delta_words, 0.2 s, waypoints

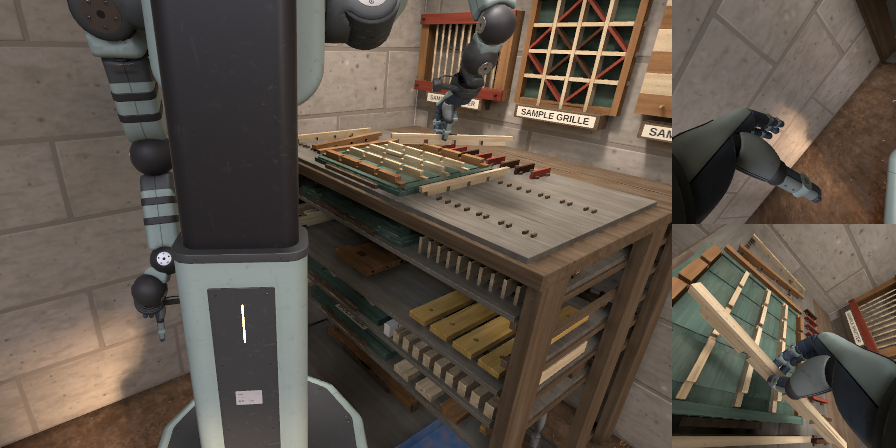R 259 199 999, 0 100 0, -17 0 99, 5, tips 12 31 104, 20 49 105, 6 49 105, -8 36 47. L -426 660 859, -4 100 6, 50 8 -86, 81, tips 13 10 103, 18 -89 104, 3 -89 105, -11 -90 102. Base. Camera 1150, 1 40 92, 100 -3 0

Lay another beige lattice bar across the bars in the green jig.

R left 18 down 3 away 10 tipaway 1 ccw 9 close 5t502512496i499495498m499495498r500500500 L right 0 B500500500
